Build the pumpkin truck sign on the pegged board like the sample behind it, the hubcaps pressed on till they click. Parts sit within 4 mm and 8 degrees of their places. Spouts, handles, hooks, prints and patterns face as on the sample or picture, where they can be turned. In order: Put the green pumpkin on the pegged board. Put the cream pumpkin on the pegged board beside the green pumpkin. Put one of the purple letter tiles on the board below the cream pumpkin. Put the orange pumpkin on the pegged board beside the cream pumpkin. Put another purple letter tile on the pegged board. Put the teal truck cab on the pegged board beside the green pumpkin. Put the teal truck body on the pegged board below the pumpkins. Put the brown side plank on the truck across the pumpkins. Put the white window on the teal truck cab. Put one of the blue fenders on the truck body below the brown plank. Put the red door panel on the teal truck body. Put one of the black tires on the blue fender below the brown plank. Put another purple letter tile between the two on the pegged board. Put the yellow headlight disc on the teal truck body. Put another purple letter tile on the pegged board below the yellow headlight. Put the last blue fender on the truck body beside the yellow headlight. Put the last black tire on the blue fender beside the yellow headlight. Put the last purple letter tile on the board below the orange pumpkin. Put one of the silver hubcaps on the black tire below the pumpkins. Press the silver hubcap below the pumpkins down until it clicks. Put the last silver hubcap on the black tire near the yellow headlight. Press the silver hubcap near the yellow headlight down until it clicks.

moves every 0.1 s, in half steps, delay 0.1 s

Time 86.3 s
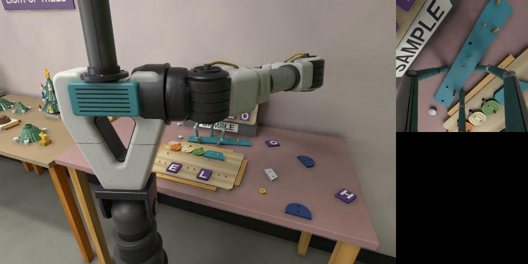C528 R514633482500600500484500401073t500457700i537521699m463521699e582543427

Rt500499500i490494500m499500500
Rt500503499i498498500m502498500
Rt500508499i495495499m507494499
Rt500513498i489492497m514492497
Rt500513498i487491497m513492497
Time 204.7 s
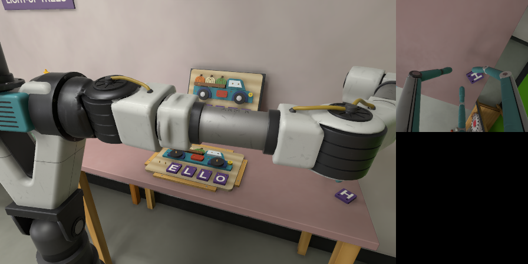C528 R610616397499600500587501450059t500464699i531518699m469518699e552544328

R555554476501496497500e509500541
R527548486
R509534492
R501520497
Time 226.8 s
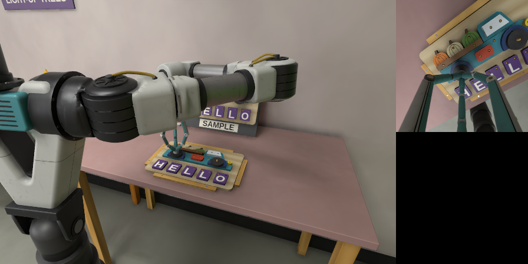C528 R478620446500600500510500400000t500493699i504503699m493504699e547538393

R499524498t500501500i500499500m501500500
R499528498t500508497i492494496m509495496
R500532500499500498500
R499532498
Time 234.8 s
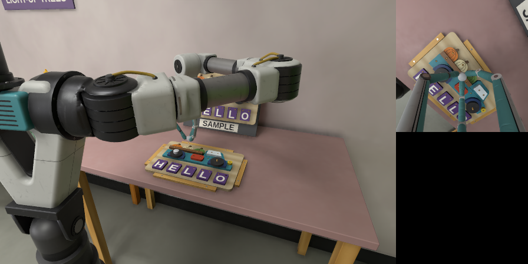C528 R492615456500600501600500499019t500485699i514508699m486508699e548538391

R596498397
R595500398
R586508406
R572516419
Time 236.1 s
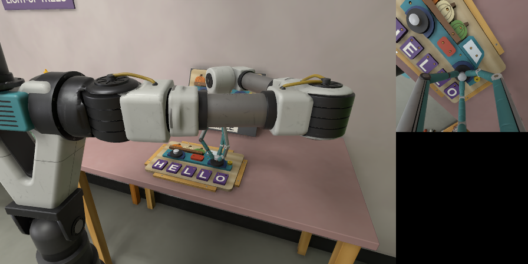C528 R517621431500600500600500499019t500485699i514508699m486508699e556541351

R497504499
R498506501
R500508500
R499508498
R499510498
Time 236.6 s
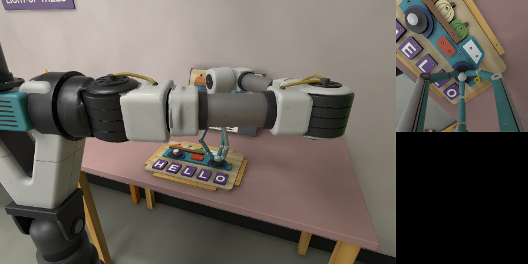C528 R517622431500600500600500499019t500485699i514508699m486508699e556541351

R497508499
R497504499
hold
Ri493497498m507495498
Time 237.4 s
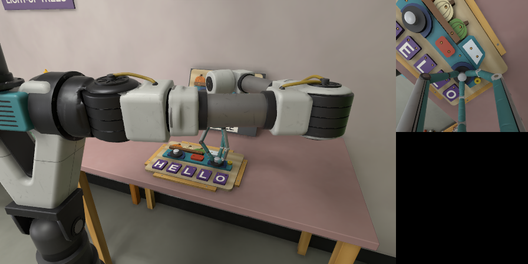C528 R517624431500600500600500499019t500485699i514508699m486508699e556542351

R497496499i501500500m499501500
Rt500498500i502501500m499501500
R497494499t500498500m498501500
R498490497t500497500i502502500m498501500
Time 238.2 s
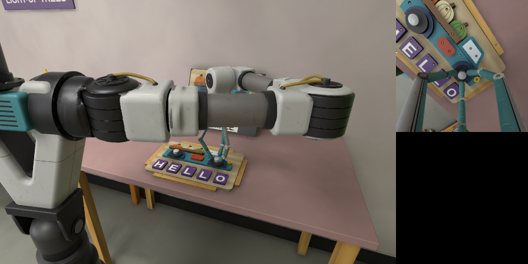C528 R517620431500600500600500499029t500479699i518510699m482510699e556541351

hold
hold
hold
Rt500502500i498499500m502499500
Rt500505500i496498500m504497500
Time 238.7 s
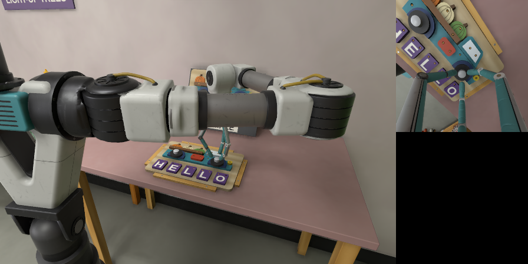C528 R518619431500600500600500499031t500478699i519511699m481511699e556541351

hold
Rt500505500i496498500m504498500
Rt500505500i496498500m504498500
Rt500505500m504498500
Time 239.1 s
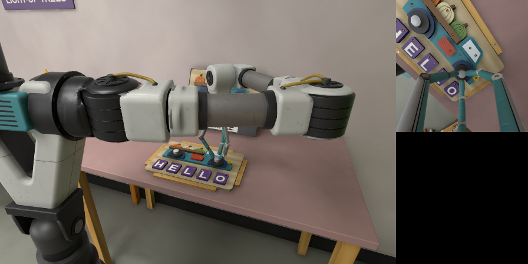C528 R518619431500600500600500499019t500485699i514508699m486508699e556541351

Rt500505500i496498500m504498500
Rt500505500i497498500m504498500
Rt500505500i497498500m504498500
Rt500505500i497498500m504497500
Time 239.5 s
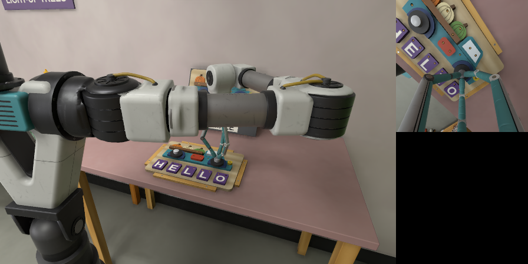C528 R518619431500600500600500499007t500492699i510506699m491505699e556541351

Rt500505500i497498500m504497500
Ri496498500m504497500
R497500499m504497500
Ri496498500
Ri499499500m503498499
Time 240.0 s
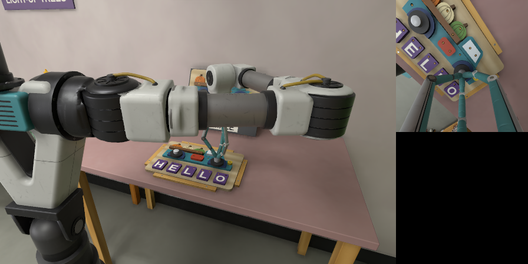C528 R518619431500600500600500499000t500495700i507504700m494504701e556541351

R499500498t500506497i494496497m508495496
hold
R498500497t500506498
R496500498
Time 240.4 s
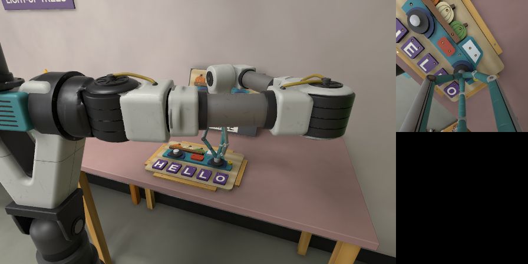C528 R518620431500600500600500499000t500496699i506503699m495503700e556541351

R496502498
R497502499
R497504499i495497498m507496497
R497508499
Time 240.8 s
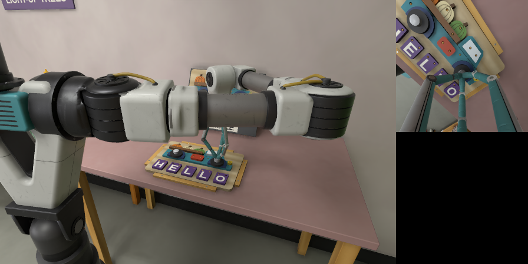C528 R518620431500600500600500499000t500496700i506503699m495503700e556541351

R497512499t500505498
R499516498t500517492i480488490m522487489
R499520498t500530485i464479479m537478478
R500524500t500536481i457475472m545473471
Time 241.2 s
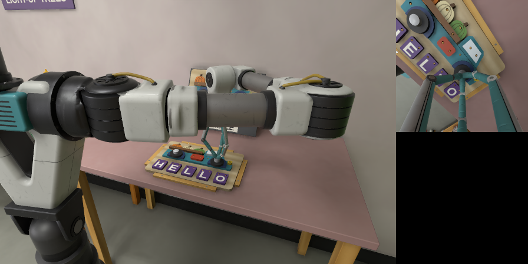C528 R517620431500600500600500499000t500497699i505503699m496504699e556541351

R499526498m543473471
R499530498i458475473
R500532500
R500500500500500500500
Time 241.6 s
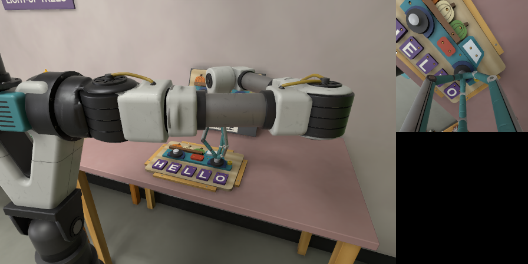C528 R517621431500600501600500499000t500499698i504503698m497504698e556541351

hold
hold
hold
hold
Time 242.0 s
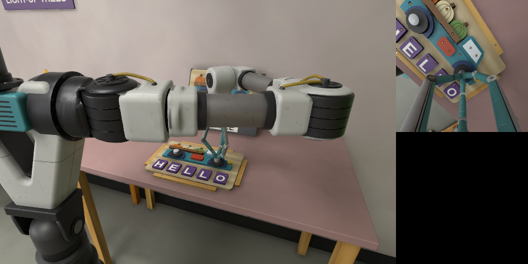C528 R517621431500600500600500499000t500498698i504503698m498504698e556542351

hold
R498486497499502498500t500533483i459476474m542473473
R498468497t500516491i475486485m525483485
R493436497t500481500i509506499m489504499
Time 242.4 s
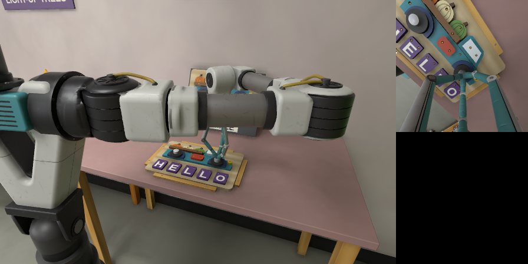C528 R518620431500600500600500499000t500498698i505503698m498505699e556541351

R486412497t500461502i534520502m464519501
R475396497t500464503i536523503m462522502
R465392496t500474501
R456404494i508505500
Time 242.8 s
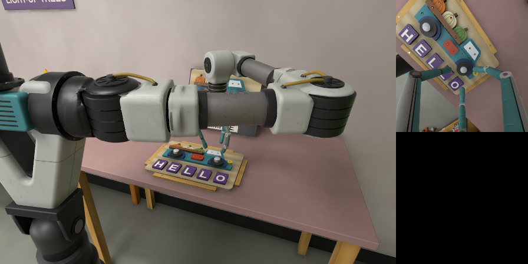C528 R516607431501600500600499498072t500460700i537522700m463522700e556540351

R454420493i502500500m498501500
R460444492t500499500
R468462494m500499500
R481478495t500501500i499499499m501499500
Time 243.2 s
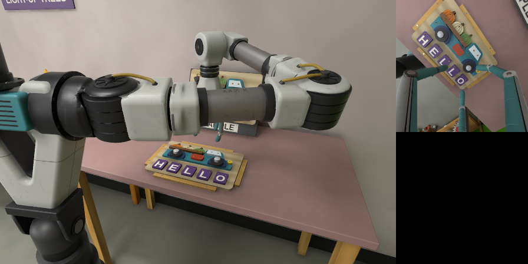C528 R509595430501600500600499498083t500452699i541524700m459525699e556538356

hold
hold
hold
hold
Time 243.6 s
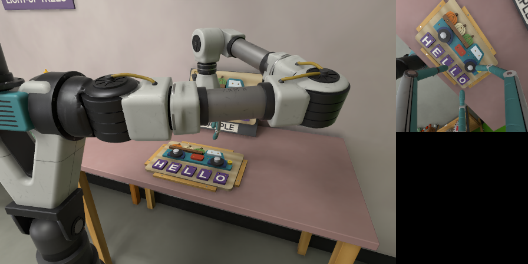C528 R508593429501600500600499498081t500453699i540523699m459524699e556538357

hold
hold
hold
hold
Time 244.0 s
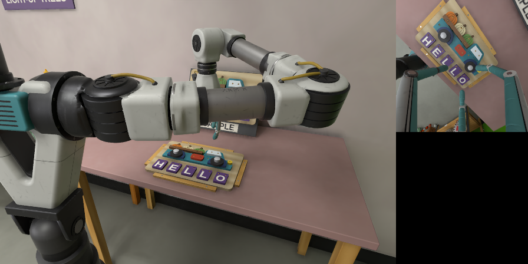C528 R508593429501600500600499498081t500453699i540523699m459524699e556538357

hold
hold
hold
hold
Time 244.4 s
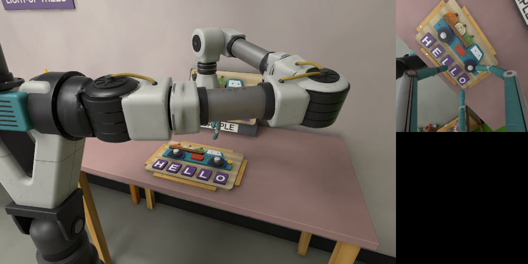C528 R508593429501600500600499498081t500453699i540523699m459524699e556538358

done
